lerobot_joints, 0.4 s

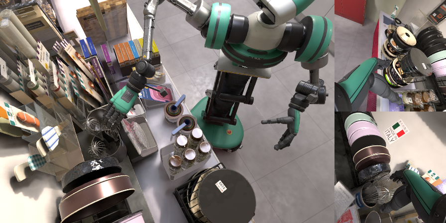R joints 0 127 -11 107 54 -34 62, 516 -526 1253, 28 -42 -86, 91 -16 38, 85, tips 15 -3 125, 21 97 126, 4 96 126, -13 97 122, -28 96 107. L joints 21 30 -19 141 24 -91 115, 444 85 1195, 43 -77 -47, -71 -61 35, 96, tips 15 12 123, 21 -106 124, 4 -106 125, -13 -107 122, -28 -104 102. Torso joints 387. Camera 799 -276 2006, -42 -8 -90, -20 98 0
{"right_j1.pos": 0.3, "right_j2.pos": 126.6, "right_j3.pos": -11.1, "right_j4.pos": 107.0, "right_j5.pos": 54.3, "right_j6.pos": -34.3, "right_j7.pos": 62.2, "right_grip.pos": 89, "right_thumb_x.pos": 15.0, "right_thumb_y.pos": -3.3, "right_thumb_z.pos": 124.7, "right_index_x.pos": 20.8, "right_index_y.pos": 97.1, "right_index_z.pos": 125.6, "right_middle_x.pos": 3.6, "right_middle_y.pos": 96.3, "right_middle_z.pos": 125.8, "right_ring_x.pos": -12.9, "right_ring_y.pos": 96.7, "right_ring_z.pos": 121.6, "right_little_x.pos": -27.6, "right_little_y.pos": 96.0, "right_little_z.pos": 106.6, "left_j1.pos": 21.3, "left_j2.pos": 29.7, "left_j3.pos": -19.3, "left_j4.pos": 140.8, "left_j5.pos": 24.5, "left_j6.pos": -90.6, "left_j7.pos": 115.1, "left_grip.pos": 100, "left_thumb_x.pos": 15.0, "left_thumb_y.pos": 12.0, "left_thumb_z.pos": 123.1, "left_index_x.pos": 21.1, "left_index_y.pos": -105.6, "left_index_z.pos": 124.2, "left_middle_x.pos": 4.0, "left_middle_y.pos": -106.2, "left_middle_z.pos": 125.3, "left_ring_x.pos": -12.6, "left_ring_y.pos": -106.9, "left_ring_z.pos": 121.5, "left_little_x.pos": -28.1, "left_little_y.pos": -104.4, "left_little_z.pos": 102.2, "t1.pos": 386.6}

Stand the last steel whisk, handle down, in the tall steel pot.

{"right_j1.pos": 19.8, "right_j2.pos": 132.6, "right_j3.pos": -17.2, "right_j4.pos": 120.7, "right_j5.pos": 65.1, "right_j6.pos": -40.6, "right_j7.pos": 56.4, "right_grip.pos": 89, "right_thumb_x.pos": 15.0, "right_thumb_y.pos": -3.3, "right_thumb_z.pos": 124.8, "right_index_x.pos": 20.8, "right_index_y.pos": 97.0, "right_index_z.pos": 125.6, "right_middle_x.pos": 3.6, "right_middle_y.pos": 96.5, "right_middle_z.pos": 125.8, "right_ring_x.pos": -12.9, "right_ring_y.pos": 96.9, "right_ring_z.pos": 121.6, "right_little_x.pos": -28.0, "right_little_y.pos": 97.9, "right_little_z.pos": 106.3, "left_j1.pos": 21.3, "left_j2.pos": 29.7, "left_j3.pos": -19.4, "left_j4.pos": 140.7, "left_j5.pos": 24.4, "left_j6.pos": -90.6, "left_j7.pos": 115.1, "left_grip.pos": 100, "left_thumb_x.pos": 15.0, "left_thumb_y.pos": 12.0, "left_thumb_z.pos": 123.1, "left_index_x.pos": 21.1, "left_index_y.pos": -105.6, "left_index_z.pos": 124.2, "left_middle_x.pos": 4.0, "left_middle_y.pos": -106.2, "left_middle_z.pos": 125.3, "left_ring_x.pos": -12.6, "left_ring_y.pos": -106.9, "left_ring_z.pos": 121.5, "left_little_x.pos": -28.1, "left_little_y.pos": -104.4, "left_little_z.pos": 102.2, "t1.pos": 386.8}
